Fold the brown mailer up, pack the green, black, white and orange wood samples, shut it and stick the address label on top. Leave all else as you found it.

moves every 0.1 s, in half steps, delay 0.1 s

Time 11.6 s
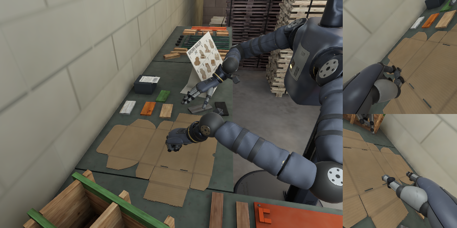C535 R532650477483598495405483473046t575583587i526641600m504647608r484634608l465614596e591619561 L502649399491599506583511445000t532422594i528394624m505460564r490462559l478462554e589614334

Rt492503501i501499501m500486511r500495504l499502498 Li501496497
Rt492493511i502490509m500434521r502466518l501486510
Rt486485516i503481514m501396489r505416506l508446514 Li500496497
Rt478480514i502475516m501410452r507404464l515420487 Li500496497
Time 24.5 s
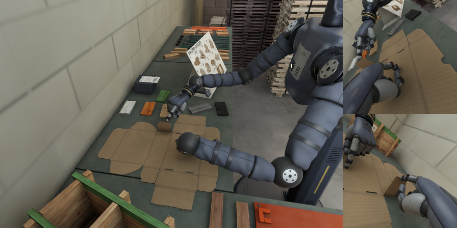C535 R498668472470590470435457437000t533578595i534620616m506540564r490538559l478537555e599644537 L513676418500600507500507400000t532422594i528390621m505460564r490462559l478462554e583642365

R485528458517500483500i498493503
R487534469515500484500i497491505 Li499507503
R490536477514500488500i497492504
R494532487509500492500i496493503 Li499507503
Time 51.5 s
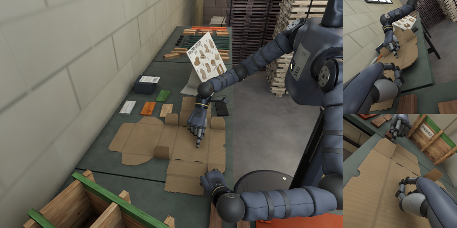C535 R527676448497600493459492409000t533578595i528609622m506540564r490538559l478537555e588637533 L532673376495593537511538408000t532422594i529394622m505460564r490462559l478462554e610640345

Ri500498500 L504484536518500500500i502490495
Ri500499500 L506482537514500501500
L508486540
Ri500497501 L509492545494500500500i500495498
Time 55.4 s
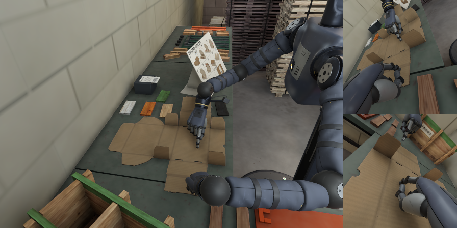C535 R527676448497600493459493409000t533578595i529610621m506540564r490538559l478537555e588637533 L519666361500600504520504402000t532422594i529390622m505460564r490462559l478462554e599630340

L465536451480492496500
L481540472487496498500
L493534495
L501522507
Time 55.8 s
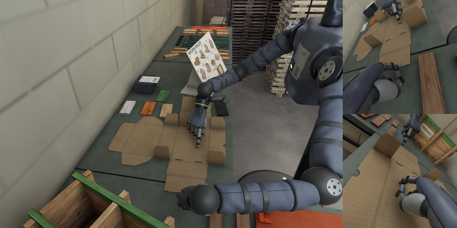C535 R527676448497600493459492409000t533578595i529610621m506540564r490538559l478537555e588637533 L514673353502600493525493403000t532422594i529390622m505460564r490462559l478462554e592627341

L502510514
L502506514i500500499
L500508513502500499500
L499510508510500502500
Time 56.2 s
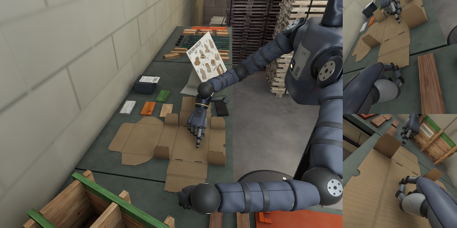C535 R527676448497600493459493409000t533578595i529610621m506540564r490538559l478537555e588637533 L514674355501600493525493404000t532422594i528393622m505460564r490462559l478462554e593628341

Ri500496502 L501512504518500506500
L501510502526500506500
L501506502532502507500
L500498506536502508500i503492497
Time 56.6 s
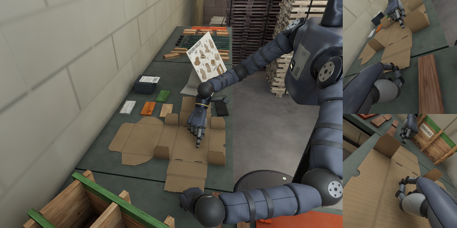C535 R527676448497600493459492409000t533578595i529609622m506540564r490538559l478537555e588637533 L514675355497600509526509404000t532422594i527397623m505460564r490462559l478462554e594630342

L501492510536500508500i503491497
L502486517535502510500i504489497
L501484523535502510500i504488496
Ri500497501 L503480531531502508500i505487496
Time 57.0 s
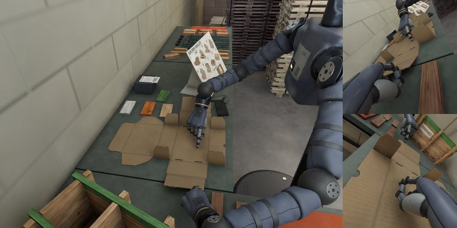C535 R527676448497600493459492409000t533578595i528609622m506540564r490538559l478537555e588637533 L515672358490593535524536410000t532422594i526399624m505460564r490462559l478462554e594633345

L504476539525502505500i505487495
Ri500498501 L507466544i503490496
Ri500497501 L509460550
L510462560i501494497
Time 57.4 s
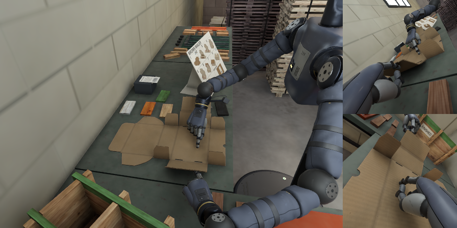C535 R527676448497600493459492409000t533578595i529610622m506540564r490538559l478537555e588637533 L516665367487587548522549416000t532422594i531384619m505460564r490462559l478462554e596636347

L508466567i500496498
L501470568492504499500
L492470565480508496500i499501501
L487470564478508496500
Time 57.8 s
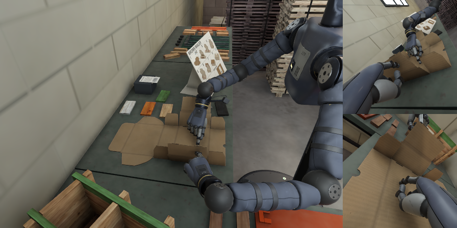C535 R527676448497600493459493409000t533578595i529610621m506540564r490538559l478537555e588637533 L518658382489589543520545413000t532422594i531380617m505460564r490462559l478462554e600640349

L485474566478508496500i499501501
L489480567476510494500i498502501
L493484562479508494500i498503501
L496492538487504498500i499504501
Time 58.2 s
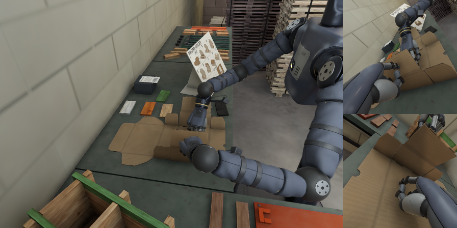C535 R527676448497600493459493409000t533578595i529610621m506540564r490538559l478537555e588637533 L516652396495596527516527405000t532422594i530385620m505460564r490462559l478462554e593637350

L495498507i499502501
Ri500496502 L489490472i499504501
L483478446i499504501
L476474436502500499500i500503501
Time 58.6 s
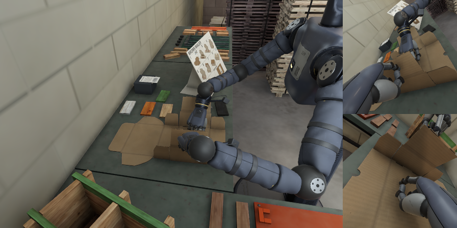C535 R527676448497600493459493409000t533578595i529610621m506540564r490538559l478537555e588637533 L514649395496597523515523404000t532422594i528390621m505460564r490462559l478462554e589635350

L473474438
Ri501497501 L471474438i501501500
L472478443i501499500
L480490464i500498499
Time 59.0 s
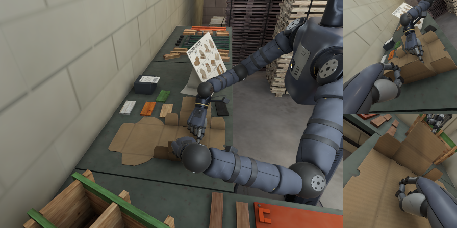C535 R527676448497600493459492409000t533578595i529610622m506540564r490538559l478537555e588637533 L509643381496597524515524404000t532422594i528393622m505460564r490462559l478462554e585628347

L491500487
L496502498
Li500499500
Ri500496501
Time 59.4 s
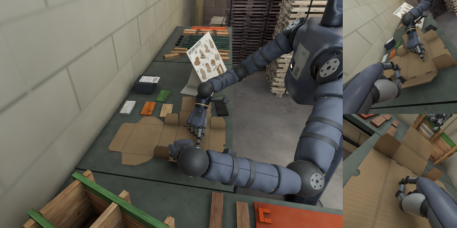C535 R527676448497600493459493409000t533578595i529610621m506540564r490538559l478537555e588637533 L508642379496597524515524404000t532422594i528391621m505460564r490462559l478462554e582626346

hold
L497504497
L496504495
hold
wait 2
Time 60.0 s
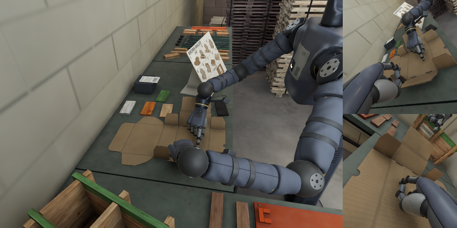C535 R527676448497600493459493409000t533578595i529610621m506540564r490538559l478537555e588637533 L507642378496597524515524404000t532422594i528390621m505460564r490462559l478462554e582626346

L541512504496496498500
L584524509492494499500
Ri499495502 L599526510490494498500
L596524510492492497500
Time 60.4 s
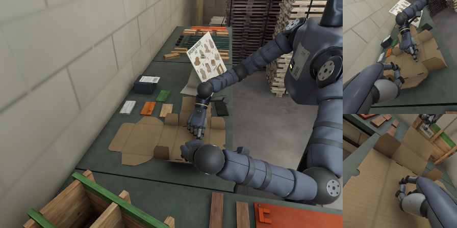C535 R526676448497600493459492409000t533578595i529610621m506540564r490538559l478537555e588637533 L517645379496598520517520404000t532422594i528390621m505460564r490462559l478462554e592629342

L594524511492492497500
L595526513492494497500e595522494
L594532514492494497500e592524505
L587540515490494495500e590522512
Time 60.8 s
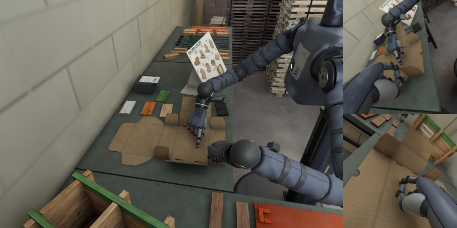C535 R527676448497600493459492409000t533578595i529610621m506540564r490538559l478537555e588637533 L541650382497599512524513404000t532422594i528390621m505460564r490462559l478462554e614633338

L565558523490494495500
Ri500495503 L539572530492494497500
L513562521495496497500
L492542507
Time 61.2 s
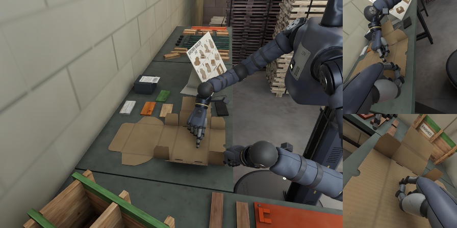C535 R527676448497600493459493409000t533578595i529610622m506540564r490538559l478537555e588637533 L554663388498600505529505404000t532422594i528390621m505460564r490462559l478462554e630638343

L480522501500500500500
Ri500493502 L477506501
L476492502
L474484504
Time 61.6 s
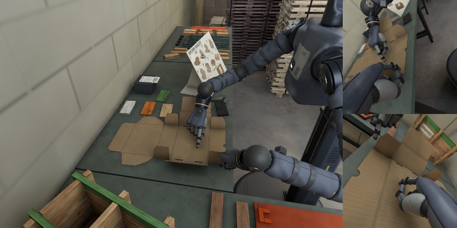C535 R527676448497600493459492409000t533578595i529609622m506540564r490538559l478537555e588637533 L551667388499600505529505404000t532422594i528390621m505460564r490462559l478462554e629640344

Ri500496501 L473478505
Ri500497501 L470474505
L463474506
L457476505
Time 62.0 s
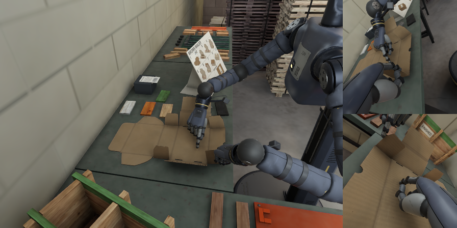C535 R527676448497600493459493409000t533578595i528611621m506540564r490538559l478537555e588637532 L546661390499600504528505404000t532422594i531393622m505460564r490462559l478462554e622639343

Ri502494502 L453478506i497496498
L451484508
Ri503493502 L450492509i496495498
Ri503491503 L450498509
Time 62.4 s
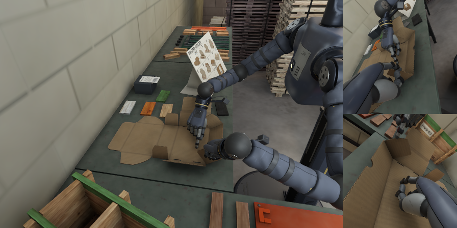C535 R527676448497600494459493409000t533578595i527613620m506540564r490538559l478537555e588637532 L538657391499600505528505404000t532422594i531392622m505460564r490462559l478462554e611637342

L450504509i495498500
Ri503490503 L451510508i494499500
Ri503489504 L456516507
Ri503489504 L461520507
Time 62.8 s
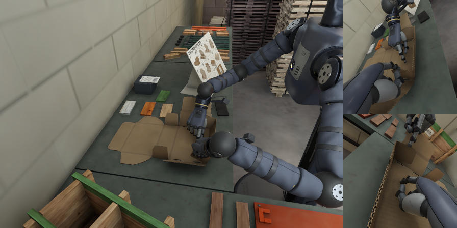C535 R526676448497600494458493409000t533578595i528613620m506540564r490538559l478537555e588637532 L526657393499600505528506404000t532422594i528388620m505460564r490462559l478462554e602636345

Ri503489504 L471518504i498501501
Ri503488504 L481514503i499502501
L490510501
Ri503487504 Li500503501
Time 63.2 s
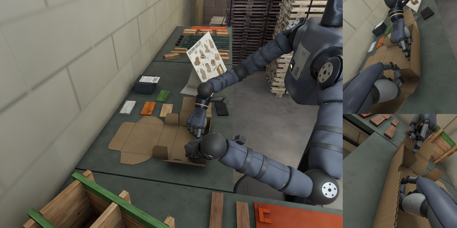C535 R526676448497600494458493409000t533578595i529612620m506540564r490538559l478537555e588637532 L521659394499600506529506404000t532422594i526387620m505460564r490462559l478462554e597637347

Li500503501
Ri503486504 Li501503502
Ri502486504 Li501503502
L504504499i501504502
